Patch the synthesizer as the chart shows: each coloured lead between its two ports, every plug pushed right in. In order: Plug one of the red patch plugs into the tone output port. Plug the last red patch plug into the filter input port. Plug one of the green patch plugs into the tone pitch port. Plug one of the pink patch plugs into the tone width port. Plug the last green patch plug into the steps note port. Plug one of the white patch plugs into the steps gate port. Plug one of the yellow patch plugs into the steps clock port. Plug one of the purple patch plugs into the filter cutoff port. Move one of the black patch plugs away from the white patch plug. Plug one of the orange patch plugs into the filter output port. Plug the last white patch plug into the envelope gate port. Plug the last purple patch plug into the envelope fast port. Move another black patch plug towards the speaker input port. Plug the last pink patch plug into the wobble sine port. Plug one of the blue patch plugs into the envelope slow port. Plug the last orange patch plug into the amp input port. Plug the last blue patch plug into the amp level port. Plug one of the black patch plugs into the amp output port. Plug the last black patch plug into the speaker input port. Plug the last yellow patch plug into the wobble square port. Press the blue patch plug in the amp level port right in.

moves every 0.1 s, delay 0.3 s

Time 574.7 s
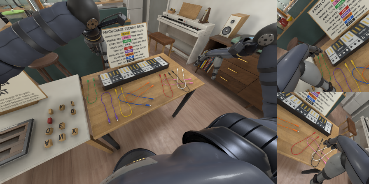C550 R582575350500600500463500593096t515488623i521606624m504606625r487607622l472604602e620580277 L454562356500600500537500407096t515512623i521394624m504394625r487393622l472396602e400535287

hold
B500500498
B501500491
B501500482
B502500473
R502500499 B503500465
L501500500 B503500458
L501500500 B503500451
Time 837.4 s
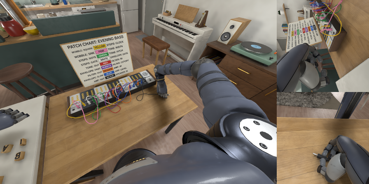C550 R552648364537593496489501401000t518536605i519556607m507544570r490540561l479540555e569563337 L351606298463571560415501447011t517472606i517435608m506456574r490460566l478460560e364535190

R500491500m500500497r500501497l500501498
R500497500499500500500t501507496m500500497l500501498
hold
Rm500501498r500501499l500501499
R499499500500500501500
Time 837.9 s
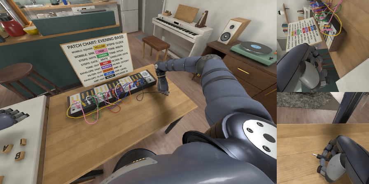C550 R552642364537593496489500401000t518535606i519556608m507544565r490541557l478541552e571559337 L351606298463571560415501447011t517472606i517435608m506456574r490460566l478460560e364535190

R499493501501501505500
R499486502502503510500r500501499
R498479504503506517500t501508496i502492495
R496475507504508524500t501507497i502493496
R493475511505509527500t501509496i502491495
R491478513506509527500t501511495i501490494
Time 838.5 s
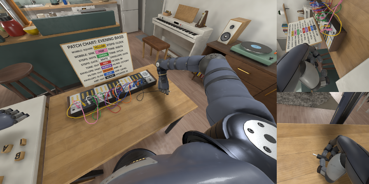C550 R551638365527596497486501401000t518535606i519556608m507545563r490542556l478542551e579556334 L351606298463571560415501447011t517472606i517435608m506456574r490460566l478460560e364535190

R488482516507509527500t502513493i502488492
R486485518508509527500t502511494i502490494
R484488519509509527500t502513493i503488493
R482491520510509527500t502514492i503487491
R481495521511509526500t502516491i503485490
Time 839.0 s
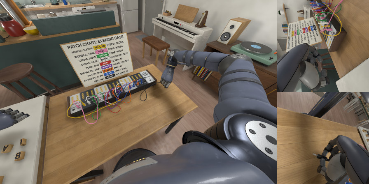C550 R544626373477597508469501405000t518535606i519556607m507545563r490543556l478542551e592555327 L351606298463571560415501447011t517472606i517435608m506456574r490460566l478460560e364535190

R480499521512509526500
R479503520513509526500t502518490i504483489e504514495
R479506520514509525500
R478510520514508522500
R477514518512507518500
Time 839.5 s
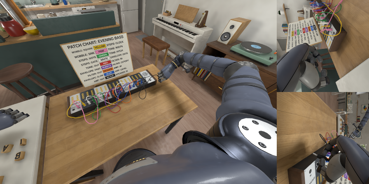C550 R532621385437570533453500412000t518536605i519556607m507545563r490543556l478542551e596561323 L351606298463571560415501447011t517472606i517435608m506456574r490460566l478460560e364535190

R480514514508505512500
R485512509504503506500
R491506505t502516491i503485490
R497502501t501511495i502489494m500500499r499501499l500500499
Rt501507497i502492496
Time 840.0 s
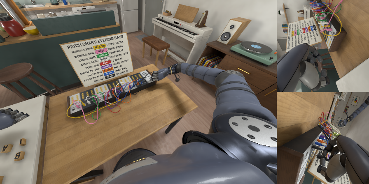C550 R520625396425539553442500419000t518536606i519556607m507545563r490543556l478542551e591572324 L351606298463571560415500447011t517472606i517435608m506456574r490460566l478460560e364535190

hold
Rt501508496l501500500
hold
hold
R499502499500499500500
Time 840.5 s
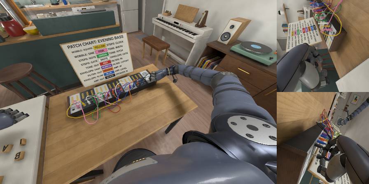C550 R519626396425538554441500419000t518535606i520556608m507545562r489543555l478542550e590572324 L351606298463571560415501447011t517472606i517435608m506456574r490460566l478460560e364535190

R498503499
R498504499501499501500
R500504500
R500504500500500500500
R500504500
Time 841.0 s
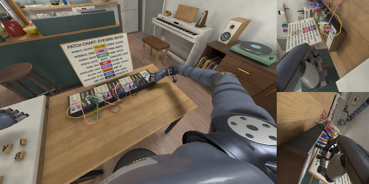C550 R518627396424538553442500418000t518535606i520556608m507545562r489543555l478542550e589573325 L351606298463571560415501447011t517472606i517435608m506456574r490460566l478460560e364535190

R500503499
R500502500
hold
hold
R502503501t503511494i501489493m500500501r500500501l500500501
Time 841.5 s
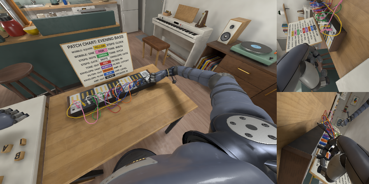C550 R518629396424537553442500418000t517535606i520556608m507545562r489543555l478542550e589574325 L351606298463571560415501447011t517472606i517435608m506456574r490460566l478460560e364535190

R502505501t503513493i501487492
R502508502t504515492i502486491
R503510502t504517491i503485491
R503510502t504518489i504483489
R503510502
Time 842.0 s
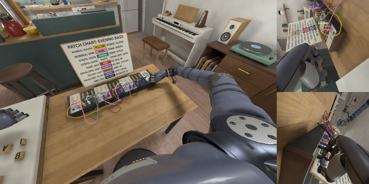C550 R518630397424537553443500418000t517536606i519556608m507545563r489543556l478542551e588575326 L351606298463571560415501447011t517472606i517435608m506456574r490460566l478460560e364535190

R503511502t504517490
R503511503
R502511503
R501509502
R501509501
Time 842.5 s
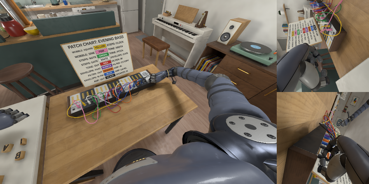C550 R519632398424537553443500418000t518536605i518556608m507545563r489543556l478542551e586577327 L351606298463570560415501447011t517472606i517435608m506456574r490460566l478460560e364535191

R501510500
R502511501
hold
Rt503517490r500500499
hold
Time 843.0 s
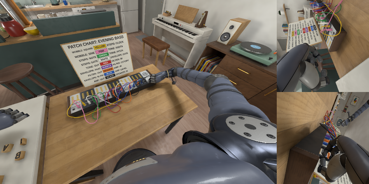C550 R519632398424536554442500418000t517537605i518557608m507545563r489543556l478542551e586577327 L351606298463570560415501447011t517472606i517435608m506456574r490460566l478460560e364535191

hold
R501505500t502509496i502490495 L509500501500497503500t499509500i499491500
R500500499t501500500i500499500r500500501 L520501501501493506500t498514505i498483506
R499500499t500499500i500501500 L535503503504487506500t497514508i498485507
R500500500t500497501i500503500 L545506504507482504500t498511507i499491506
R502499498t500497501i499503500 L547509506508479498500i500496503
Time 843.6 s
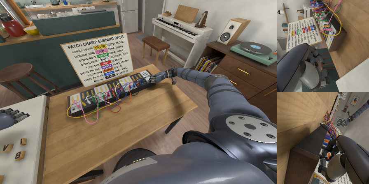C550 R519632397424537554442500418000t517536606i519556608m507545563r490543556l478542551e587576326 L353606298459569559417498444018t517476606i517430608m506456574r490460566l478460560e365531190

R505498496t500494501i499507499m500499503r500499502l500499501 L543511509510479492500t500504502i500498502
R512495492m500499507r500498504l501498505 L531510507510479486500
R520491486500501500500t501498499m500498507r500500504l501499503 L520507505511480482500
R527485482498505498500i500501500m500500506r500499505l501498503 L513504504512483481500
R532478480496510496500m500500505r500499505l501498503 L508502502513484480500e506535493
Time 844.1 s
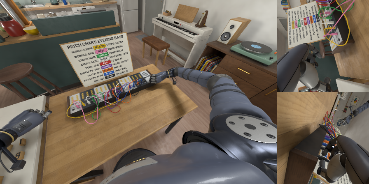C550 R521632395424537553442500418008t517530607i518563608m507544565r490542558l478541552e590575323 L375610300442564550442511419040t515491615i515416616m506456574r490460566l478460560e362546191

R534471480494516493500 L506502502512484480500e508536491
R533467481491522492500r500499503 L507504502511484480500e511542493
R532466483489524492500t500499500l500500501 L511506505508484479500
R529468486489525493500 L517510507503484478500
R524473490488525494500l500501501 L522512510498486477500
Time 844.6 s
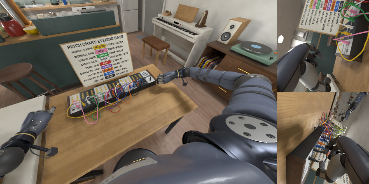C550 R537621386440547564427500432010t517529606i518565608m507543574r490541565l479538558e612559306 L381613302452574547482544412040t515491615i515416617m506456574r490460566l478460560e366570187

R518479493488523495500 L523513511496487475500
R511487497491518497500l500501501 L521515511493488475500
R505494498493512498500 L519516511491490475500
R502498499496506499500 L517516511490492476500
L514516510490494478500
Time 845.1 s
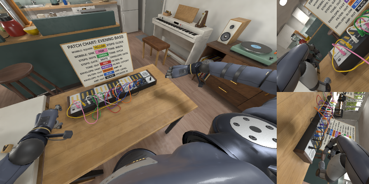C550 R552607380478567571404500471011t517528606i518565608m507543574r490540566l478539559e622549289 L393619306478590537528542414040t515491615i515416617m506456574r490460566l478460560e375595197

L511515508492496483500
L507512505494498489500
L504507503
hold
L500500500500500500500
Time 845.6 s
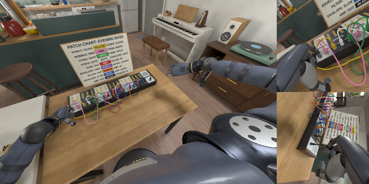C550 R554606380485570569402500479011t517528606i518565608m507543574r490540566l478539559e622548288 L402628311511598519549511414040t515491615i515416617m506456574r490460566l478460560e379604208

hold
L499501499
L500507499
L501514499
L502521499
L501524499
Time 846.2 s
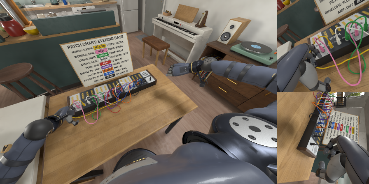C550 R554606380485570569402500479011t517528606i518565608m507543574r490540566l478539559e622548288 L403630311513598517550509414040t515491615i515416617m506456574r490460566l478460560e379604208

L501523500
L501520499e504502496
L501517499
L500515498500500500500
L501510493498501498500
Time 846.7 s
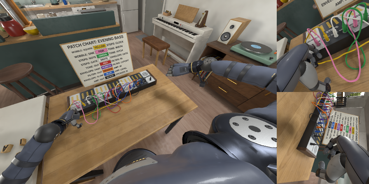C550 R554606380485570569402500479011t517528606i518565608m507543574r490540566l478539559e622548288 L404641311514598517550508414040t515491615i515416617m506456574r490460566l478460560e382607205

L501505488496503498500
L500501484496504498500
L498500481496504498500
L495500478497505499500
L493500477499506499500
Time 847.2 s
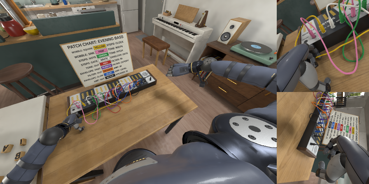C550 R554606380485570569402500479011t517528606i518565608m507543574r490540566l478539559e622548288 L404647307516598513547504412040t515491615i515416617m506456574r490460566l478460560e381605201

L493500477499506499500
L493499477499506499500
L492500476499506500500
L492500477499505500500
L493500477499505499500
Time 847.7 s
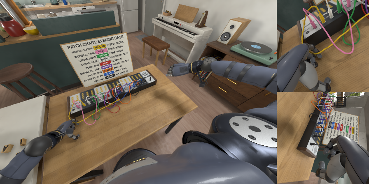C550 R554606380485570569402500479011t517528606i518565608m507543574r490540566l478539559e622548289 L401647294519598508538500407040t515491615i515416617m506456574r490460566l478460560e374591191

L492500476499506499500i498501499
L491500476499506500500i498501499
L491501476500505500500e485446504
R499499500 L491502475500505500500i498504500e483436519
L491503474499505500500i497507500
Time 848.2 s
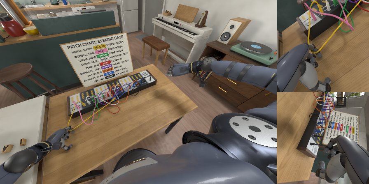C550 R553606380485570569402500479011t517528606i518565608m507543574r490540566l478539559e622548288 L397647282520598504527499404041t515491615i516413616m506456574r490460566l478460560e367569185

L490504473499505499500i496509501
L489505471499504499500i496512501
R498499498 L492500475501505499500i500502500
R501500499 L494499477500506499500i501498500
L494500478500507500500
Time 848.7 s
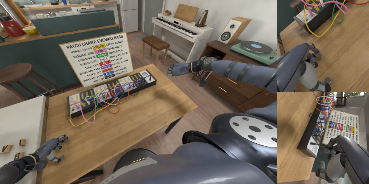C550 R553606380485570569402500479011t517528606i518565608m507543574r490540566l478539559e622548288 L394647268520598501514498401039t515491615i514417616m506456574r490460566l478460560e362541193

L494501477500506500500
L494500479499505500500
L495500483499504500500
L498501491500503500500
hold
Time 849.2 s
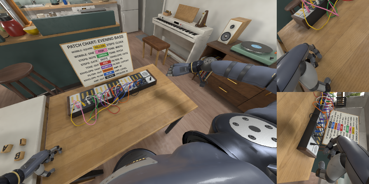C550 R554606380485570569402500479011t517528606i518565608m507543574r490540566l478539559e622548288 L390647256520598499503499400040t515491615i515416617m506456574r490460566l478460560e365536185

hold
hold
L501494504500498499500t500497496i500504494
L503487510500495499500t502488491i502511491
L505482519500491499500t502488492i502511493
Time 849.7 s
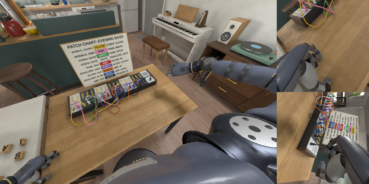C550 R554606380485570569402500479011t517528606i518565608m507543574r490540566l478539559e622548288 L389647252520598498499498400040t515491615i515416617m506456574r490460566l478460560e367537183

L508481529500489499500t502490495i502509497
L511484537501489499500t501493498i500506499e492499523
L512489542501489499500t501493500i500505500e491516516
L511493538501490499500t500499500i500501499e492528508
L509497530501493499500t500499499i501507498m500500498r500500498l501500499e495536498
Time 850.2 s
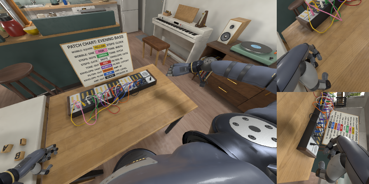C550 R554606380485570569402500479011t517528606i518565608m507543574r490540566l478539559e622548288 L392639263522598501514498401020t517478607i517429608m506456574r490460566l478460560e364531192

L507498526501494499500t500500499i500503500m499500500r499500500l501501500e501554483
L505499524501493499500t500498500i500500501m500500501e511577473
L506500527501493499500t501493498i501505498m500500499r500500499l500500499
L509503531500492499500t500499500i500501500m501500500r501500500l500499500
L513504538501492499500t501497499i501505499m500500499r500500499l500500499
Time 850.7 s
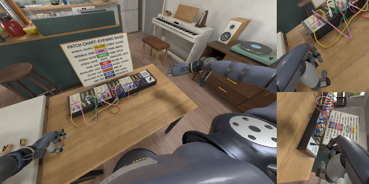C550 R554606380485570569402500479011t517528606i518565608m507543574r490540566l478539559e622548288 L397637281523597506529499404012t517473606i518436607m506456574r490460566l479461559e364558188

L513508541501490499500t500502501i499497501m500500501r500500501l500500501
L512511538501489499500
R500500500 L509511528501491500500
L505509517501494500500
L502505507
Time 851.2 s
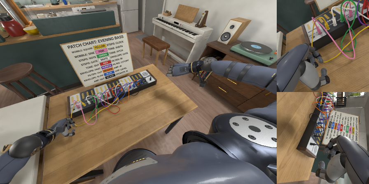C550 R554606379485570569402500479011t517528606i518565608m507543574r490540566l478539559e622548288 L403639300524596511545499410008t518470606i518437607m506456574r490460566l478461559e376598198

hold
hold
hold
L500500500
L499500500
hold
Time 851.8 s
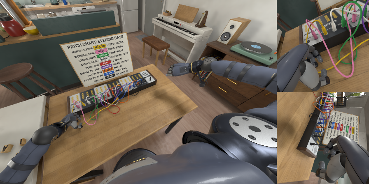C550 R554606380485570569402500479011t517528606i518565608m507543574r490540566l478539559e622548289 L405643307524596514551500414010t518471606i518435607m506456574r490460566l478461560e380604203

hold
L500501499
L500506499500502500500
L500511500500504500500
L500515500500505500500
L500516500500504500500t500496500i500504500
L500513499
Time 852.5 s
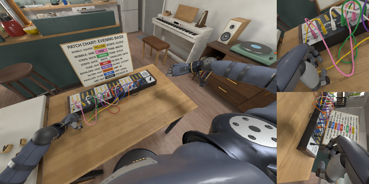C550 R554606380485570569402500479011t517528606i518565608m507543574r490540566l478539559e622548289 L405645307524596513548500412010t518471606i518435607m506456574r490460566l478461560e380604202

L500509499t500496500i501505500
L500505500i501505500
Lt500498500i501505500
Li500504500
Lt500497500i500504500
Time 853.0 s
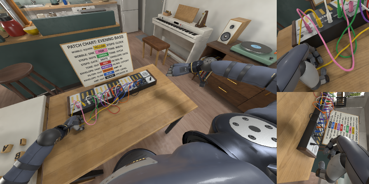C550 R554606380485570569402500479011t517528606i518565608m507543574r490540566l478539559e622548289 L405651307524596512545500411003t518467606i518440607m506456574r490460566l478461560e381605201

Li500504501
Lt500497501i501504501
Lt500497501i501504500
Lt500497500i501505499
L498500498500501500500t499496500i500505499
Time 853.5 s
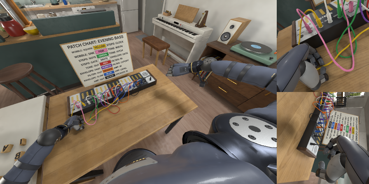C550 R554606380485570569402500479011t517528606i518565608m507543574r490540566l478539559e622548289 L405651307524596512545500411000t518463606i519447608m506456574r490460566l478461560e381605201

L496499496500502500500
L492497494500504500500t500494496i501507495m500500499r500500499l501500499
L489495491500507500500t502486491i503513490m500500497r500500497l501500497
L486494488500511500500t502483489i504516487
L485495486500513499500t502485491i504514490m500500497r500500497l501500497
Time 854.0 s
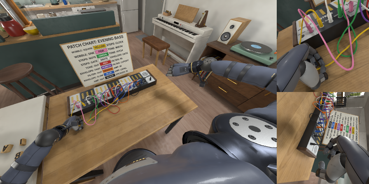C550 R554606380485570569402500479011t517528606i518565608m507543574r490540566l478539559e622548288 L403650305525596511542500409000t518462607i519449609m506456574r490460566l479461560e379602199

L484495485500514500500t502484489i504516488m500500497r500500497l500500498
L484495484500515500500t502482488i504517487m500500497l500500498
L483497482499515500500t502481487i504518486m500500497r500500497l500500498
R498499499 L481498480499514500500m500500497l500499498
R497498499 L481500478499514500500m500500497r500499497l500499498
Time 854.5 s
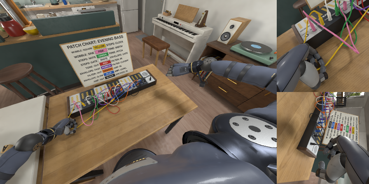C550 R553606380485570569402500479011t517528606i518565608m507543574r490540566l478539559e622548288 L396647298527596506518501402000t518461607i519449608m507456569r490460561l479461555e369585195

L479501478499515501500m500500497l500499498
R496498498 L479502478499513501500i504521485m500500497r500499498l500499498
L480504480499509501500m500499498
L482506483499505501500t502486488i505523483r500499498l500499499
Lt502493496i505524480m500499499
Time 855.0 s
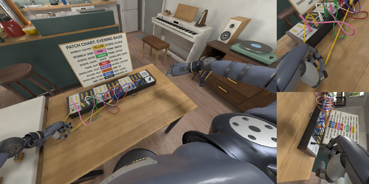C551 R553607379484571569402499479011t517528606i518565608m507543574r490540566l478539559e621548288 L391644291528596499492501400000t518456606i519444610m507456564r490459558l478459552e363572192

R498497498 Lt501499503i505520483r499499499
R500498499 L493504494r499498499
R500498498
L492505493499501500500r500499500
hold
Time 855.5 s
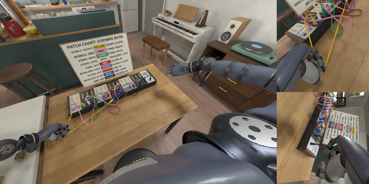C550 R553607379484571569402499479011t517528606i518565608m507543574r490540566l478539559e621548288 L389644289527596498488501401000t520444596i519448609m507455563r490458556l478458551e363570192

hold
hold
L492504493
hold
hold
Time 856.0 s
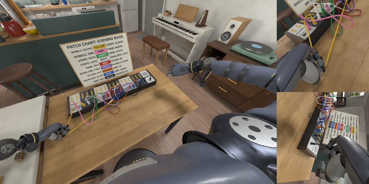C550 R553607379485570569402500479011t517528606i518565608m507543574r490540566l478539559e621548288 L389644289527596497488501401000t520444596i519448609m507455563r490457556l478458551e363570192

hold
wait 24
L494503495
L496503498
L498502501i505520484
L500501503
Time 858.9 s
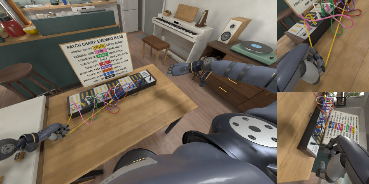C550 R553607380485570569402500479011t517528606i518565608m507543574r490540566l478539559e621548288 L389644289527596497488501401000t520444596i519448609m507455563r490457556l478458551e364571192

L501501504
L501500503t501499503i505519484
hold
hold
hold
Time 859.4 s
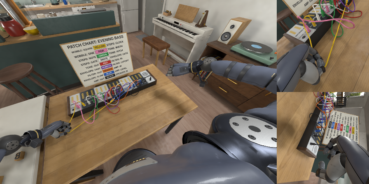C550 R553606380485570569402500479011t517528606i518565608m507543574r490540566l478539559e622548288 L392644293527596497488500401000t520445595i519450609m507455562r490457556l478458551e365575195

hold
hold
hold
hold
hold
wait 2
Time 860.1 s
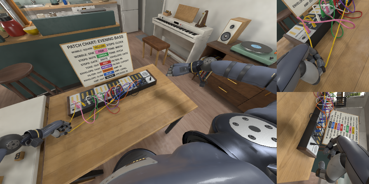C550 R553606380485570569402500479011t517528606i518565608m507543574r490540566l478539559e622548288 L392643293527596497488500401000t520445595i519450609m507455562r490457556l478458551e365575195

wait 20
L499501500
L501501501
L502501502
L504501503
L504501503
L503501503
hold
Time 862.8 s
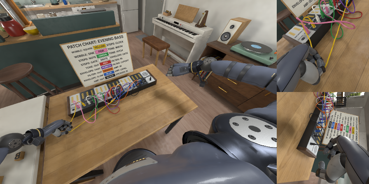C550 R554606380485570569402500479011t517528606i518565608m507543574r490540566l478539559e622548288 L393644294527596497488500401000t520445595i519451608m507455562r490457556l478458551e365577196

hold
hold
hold
hold
hold
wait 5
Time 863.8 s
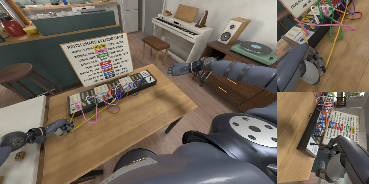C550 R554606380485570569402500479011t517528606i518565608m507543574r490540566l478539559e622548289 L394644295527596497487500401000t520445595i519451608m507455562r490457556l478458551e366578197

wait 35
R493501494501499500500t500499500i500501500
R485503487502497501500
R474507481503494501500
R465510476505492501500
R459512475505492502500
R456514476505493502500
R455516477505493502500
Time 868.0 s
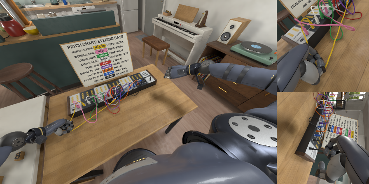C550 R545608374479568571404500472012t517527606i518566608m507543574r490540566l478539559e622549289 L394644295527596497487500401000t520445595i519451608m507455562r490457556l478458551e365578197

R455516478504493502500
R459515481503493501500
R463514484503494501500
R467512487503495502500e485509523
R473510490503496502500e487508519
